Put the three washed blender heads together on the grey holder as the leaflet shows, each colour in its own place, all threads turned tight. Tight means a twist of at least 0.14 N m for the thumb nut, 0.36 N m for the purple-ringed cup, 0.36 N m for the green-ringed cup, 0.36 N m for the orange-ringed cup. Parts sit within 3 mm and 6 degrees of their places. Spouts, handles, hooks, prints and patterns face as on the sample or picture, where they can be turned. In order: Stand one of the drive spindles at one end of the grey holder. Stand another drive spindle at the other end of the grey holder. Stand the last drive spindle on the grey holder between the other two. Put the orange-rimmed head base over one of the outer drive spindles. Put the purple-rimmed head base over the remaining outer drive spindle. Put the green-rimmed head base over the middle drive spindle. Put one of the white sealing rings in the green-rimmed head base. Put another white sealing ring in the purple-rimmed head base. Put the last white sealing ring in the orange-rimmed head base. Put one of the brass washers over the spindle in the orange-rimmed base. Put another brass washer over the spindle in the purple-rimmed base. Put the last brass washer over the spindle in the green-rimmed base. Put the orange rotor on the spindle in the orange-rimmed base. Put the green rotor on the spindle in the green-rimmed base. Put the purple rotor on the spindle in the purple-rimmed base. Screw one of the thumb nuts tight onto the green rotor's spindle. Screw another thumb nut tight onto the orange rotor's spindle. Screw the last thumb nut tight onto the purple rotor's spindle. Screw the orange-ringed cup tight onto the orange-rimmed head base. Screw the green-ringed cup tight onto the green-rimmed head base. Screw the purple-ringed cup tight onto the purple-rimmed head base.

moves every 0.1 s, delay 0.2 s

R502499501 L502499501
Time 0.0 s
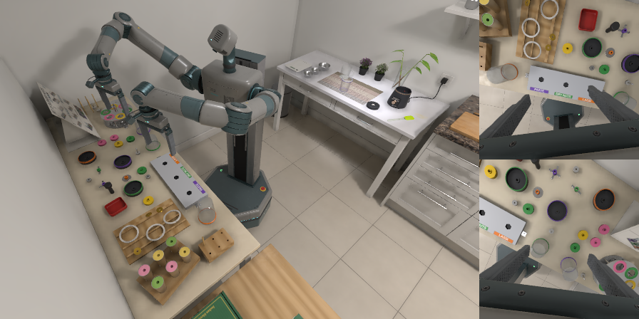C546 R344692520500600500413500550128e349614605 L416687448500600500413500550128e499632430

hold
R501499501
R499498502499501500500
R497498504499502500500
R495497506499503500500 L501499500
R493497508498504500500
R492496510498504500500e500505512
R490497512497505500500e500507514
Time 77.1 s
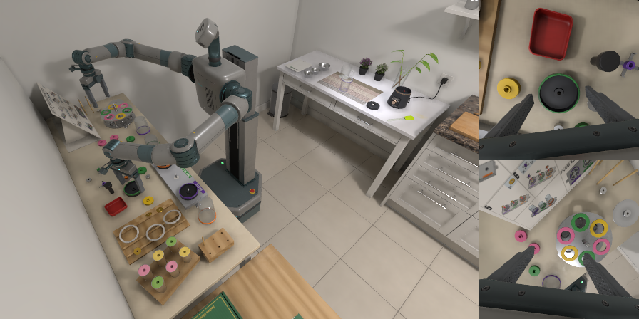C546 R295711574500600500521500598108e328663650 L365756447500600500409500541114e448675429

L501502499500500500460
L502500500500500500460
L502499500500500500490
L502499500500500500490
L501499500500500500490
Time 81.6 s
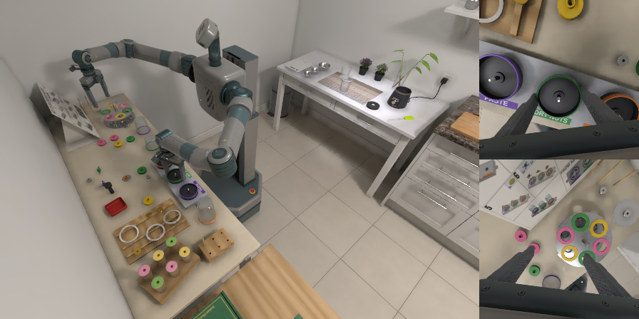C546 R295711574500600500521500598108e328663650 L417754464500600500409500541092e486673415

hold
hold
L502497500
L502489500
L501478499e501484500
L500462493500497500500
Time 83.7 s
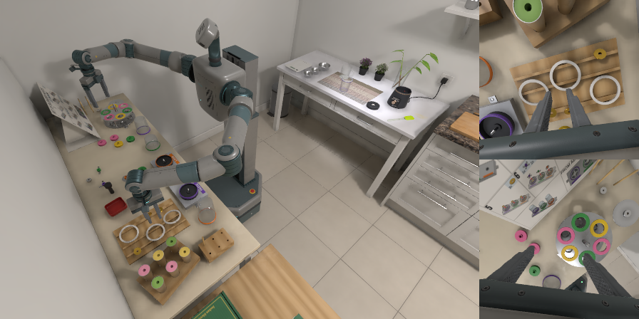C546 R295711574500600500521500598108e328663650 L408744388500600501420501441032e489669414

L500501496499498500500
hold
hold
hold
L502505500
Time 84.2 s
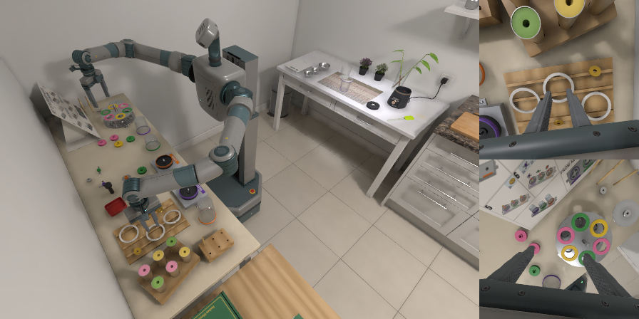C546 R295711574500600500521500598108e328663650 L407745385500600500422500437032e487670415

L502512500
L503519500
L503522500
L503520500500500501500
L503516500
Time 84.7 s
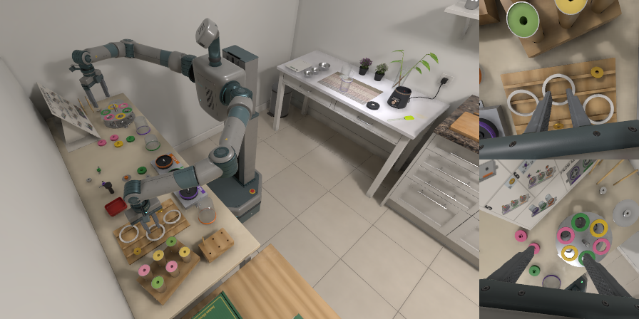C546 R295711574500600500521500598108e328663650 L408750385501600500422500437032e487672415

L502512500
L501511500
hold
L501504501500500500513
hold
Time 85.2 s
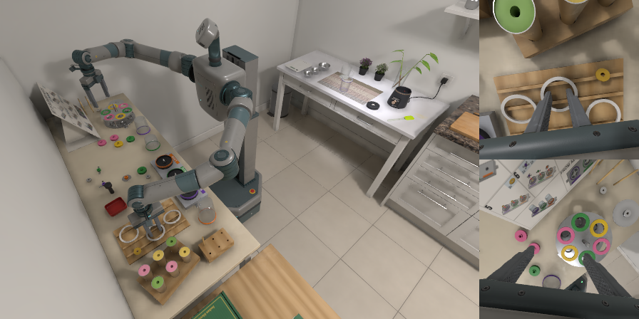C546 R295711574500600500521500598108e328663650 L408756385500600500422500437034e487675415

hold
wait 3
L501490501e496493500
L501481504
L503473519
L506471538
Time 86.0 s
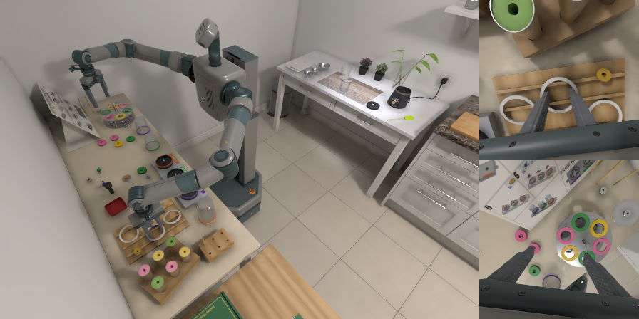C546 R295711574500600500521500598108e328663650 L408754385500600500422500437043e488673415

L509472558
L510475573
L511478582
L512481586
L512483588e504490500
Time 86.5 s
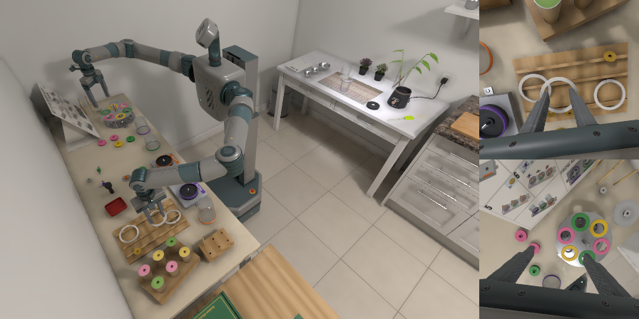C546 R295711574500600500521500598108e328663650 L410745404500600499422499437043e496668414

L512486589e496489501
L513489589
L513493588
L512499582
L510506572
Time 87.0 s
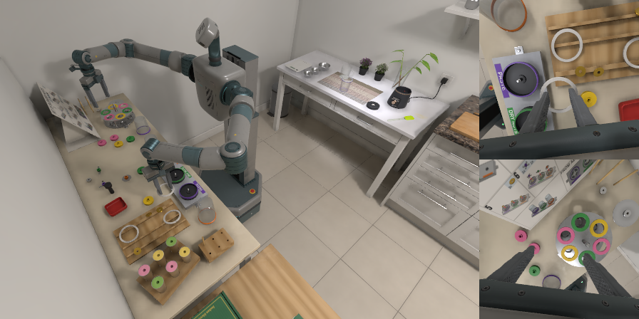C546 R295711574500600500521500598108e328663650 L415739442499600499422499437043e495664414

L508511555
L506512539
L504509522
hold
hold
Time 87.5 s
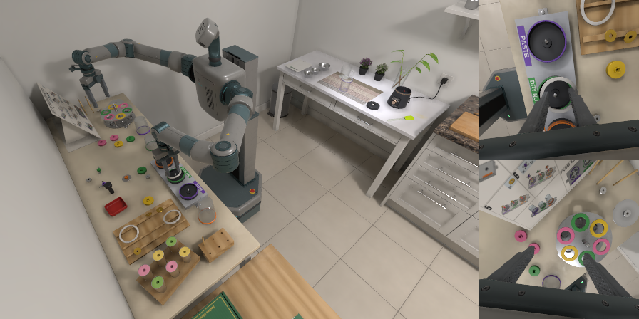C546 R295711574500600500521500598108e328663650 L417742462500600499422499437043e487665415

hold
hold
hold
L501506501e498502500
L502513501e496505501
L502518501
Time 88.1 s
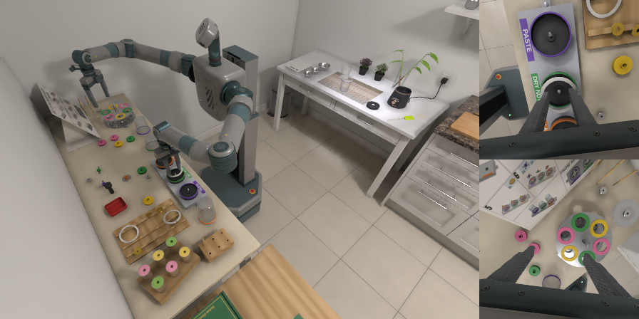C546 R295711574500600500521500598108e328663650 L417744464500600500422500437043e486665415

L502518501
L501515500
L501512500
L501509500
L501508500
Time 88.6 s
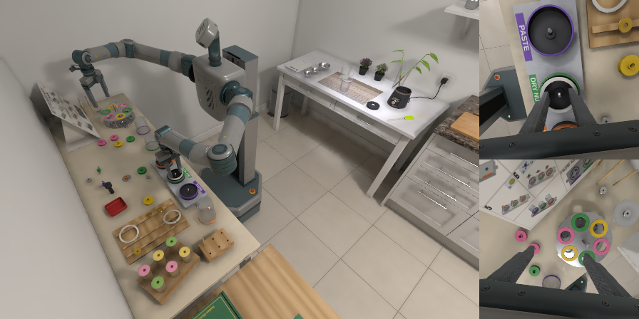C546 R295711574500600500521500598108e328663650 L417750464500600500422500437043e486669415

L501508500
L501508500
hold
hold
hold
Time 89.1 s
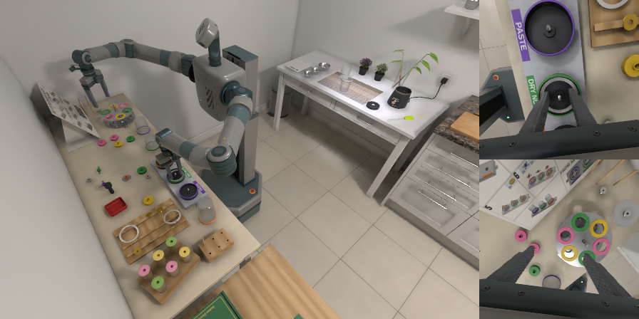C546 R295711574500600500521500598108e328663650 L417753464500600500422500437043e485671415

L501501500500500500490
hold
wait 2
L501500500
L501492500
L501481500
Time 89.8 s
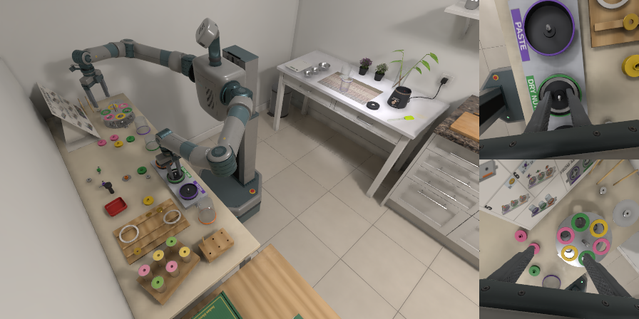C546 R295711574500600500521500598108e328663650 L417753464500600500422500437033e485671415

L501464497
L503452490499500500500e508471501
L505458467497500498500
L507471441496500496500
L508488422495500495500
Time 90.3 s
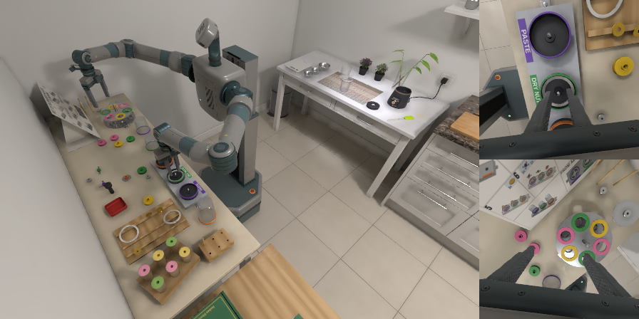C546 R295711574500600500521500598108e328663650 L418740458501600498422499437033e488663415

L509500413494500495500
L510509410493500495500e518505498
L510514411493500495500e514506498
L509516418493500495500e506506499
L508516427494500496500e503507499
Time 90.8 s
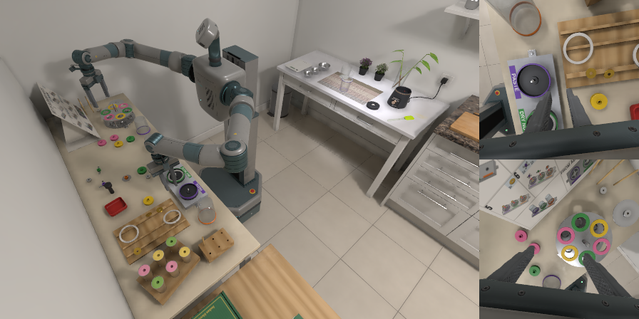C546 R295711574500600500521500598108e328663650 L420740428507599492422501437033e498663414

L507513443494500497500
L505509459
L504506476497500499500
L502503488
hold
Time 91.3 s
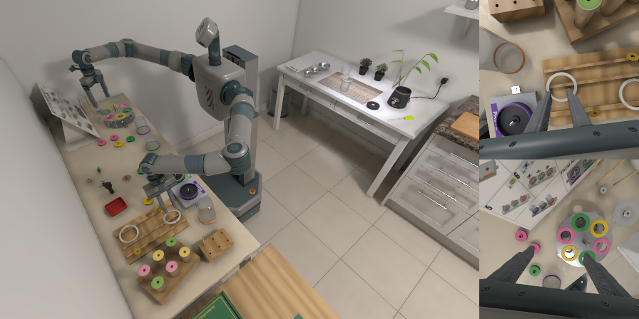C546 R295711574500600500521500598108e328662650 L423745405512598486422500437033e500665414

hold
L501499500499500500500
hold
Re499505496 L501501501e497505500
L501509501
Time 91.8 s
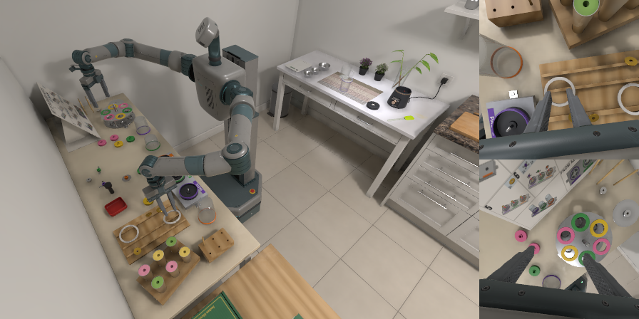C546 R295711574500600500521500598108e328662650 L423745404512598485422500437033e499665414

L501518501
L501523500
L501524500
L501522500
L501518500
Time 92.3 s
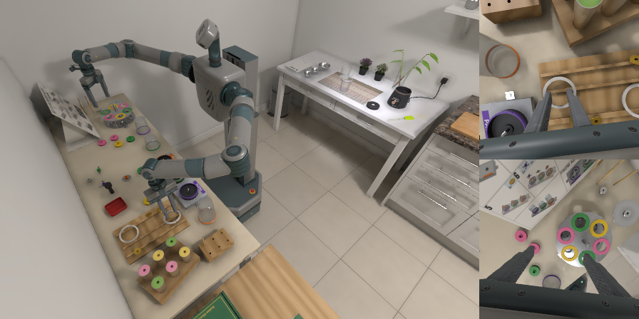C546 R295711574500600500521500598108e328663650 L423752404512598485423500437033e499669414

L501511500
L501505501500500500512
hold
hold
hold
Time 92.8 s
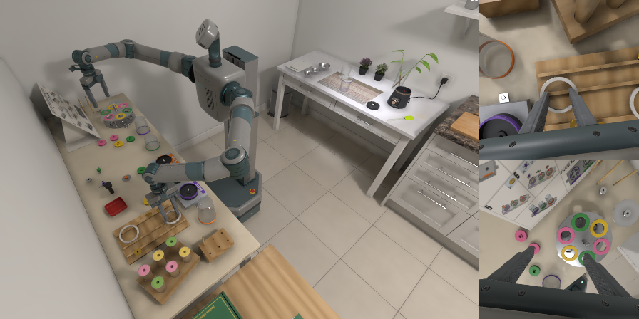C546 R295711574500600500521500598108e328663650 L423756404512598485423500437043e498671413

hold
L501491502
L503481505501500501500
L509468518502500502500
L516461533504500503500
L524458551506500505500
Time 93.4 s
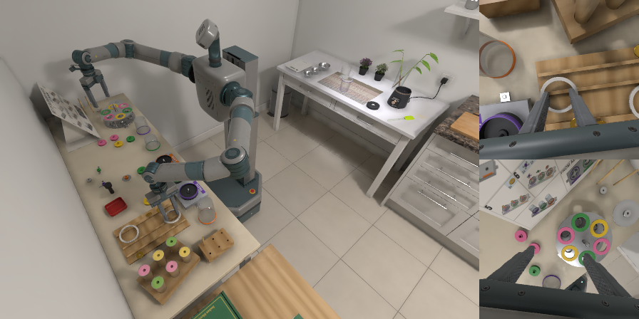C546 R295711574500600500521500598108e328663650 L423752406511598486423500437043e500670413

L530461564508500506500e537485502
L532475568509500507500
L531491566509500506500
L524505552508500505500
L517511537506500503500
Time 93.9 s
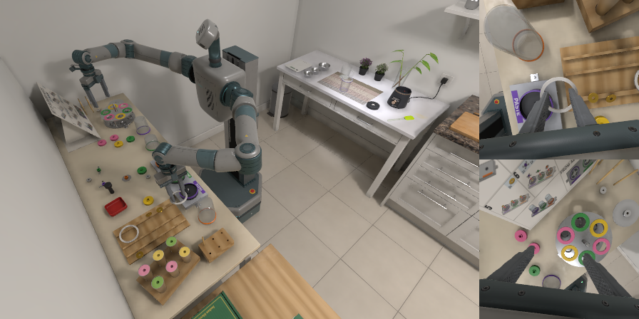C546 R295711574500600500521500598108e328664650 L432740426504600493422499437043e515665414

L510510521
hold
hold
hold
hold
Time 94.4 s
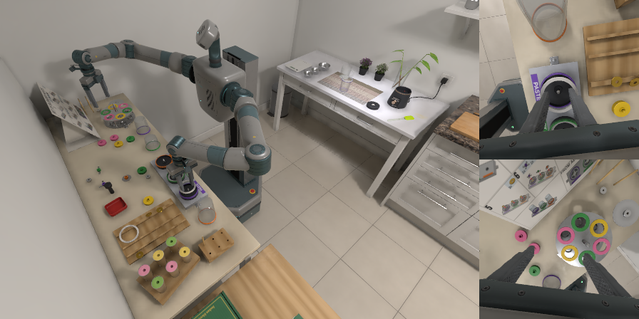C546 R295711574500600500521500598108e328664650 L438743438500600499422500437043e519668415

hold
L501506500
L501513500
L501518500
L501518501
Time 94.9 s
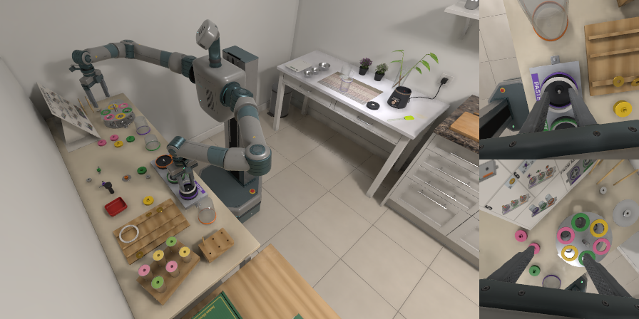C546 R295711574500600500521500598108e328664650 L438744438500600500422500437043e519668414

L501515501
L501511501500500501500
L501509501
L501509500
L501508500
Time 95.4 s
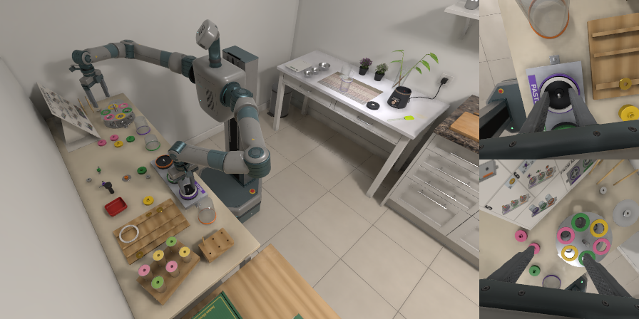C546 R295711574500600500521500598108e328664650 L438750438500600500422500437043e519671414

L501508500
hold
hold
hold
L501500501500500500490
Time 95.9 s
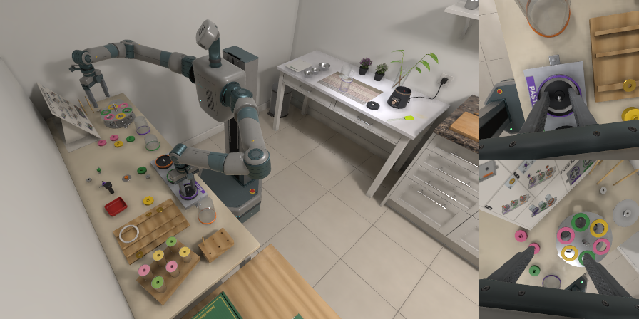C546 R295711574500600500521500598108e328664650 L438753438500600500422500437043e519672414

hold
L500500500
hold
L500499500
L501491500
L500481500e499489500
L498464500
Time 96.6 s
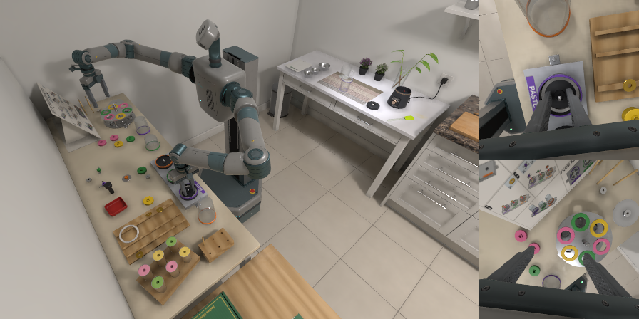C546 R295711574500600500521500598108e328664650 L438753438500600500422500437033e518672414

L490453500501500501500
L468457497502500501500
L443469494503500502500
L424484491504500503500e433490499
L415494491504499504500
